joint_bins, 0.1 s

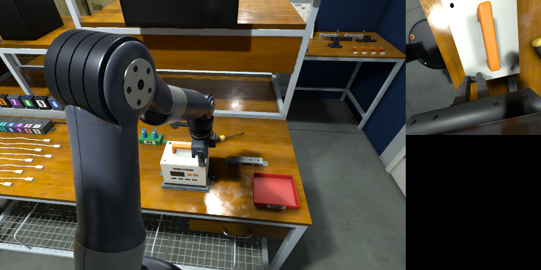R joints 15 30 94 0 56 72, 461 -110 149, -1 0 -100, 100 5 -1, 16. Torso joints 575. Base. Camera -9 -187 710, 72 11 -68, 13 -99 -3

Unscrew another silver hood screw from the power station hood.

127 129 127 127 129 175 36 128 128 128 128
